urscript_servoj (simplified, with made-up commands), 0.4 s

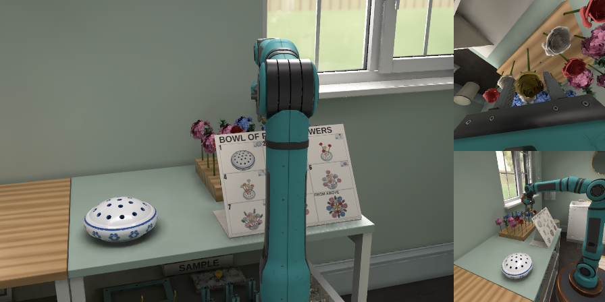R joints 1 -3 95 -2 75 13, 694 -17 1029, 19 -4 -98, 24 97 0, 56. Base. Camera -901 122 1423, 95 0 -30, 0 -100 -1
servoj([0.0124, -0.0462, 1.6594, -0.0434, 1.3147, 0.2340])
rq_move(125)
set_base([0.000, 0.000, 0.0000])

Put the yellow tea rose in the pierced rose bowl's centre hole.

servoj([-0.0744, -0.1130, 1.6346, -0.0772, 1.4360, 0.2975])
rq_move(132)
